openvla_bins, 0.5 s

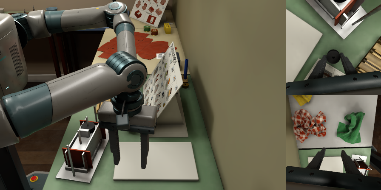R -32 169 681, 1 84 55, -98 -9 17, 60. L -53 117 1128, 1 84 55, -67 -40 63, 51. Base. Camera 758, -1 -84 -54

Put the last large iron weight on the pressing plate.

128 128 128 128 128 128 120 76 104 54 128 119 121 84 128 128 128
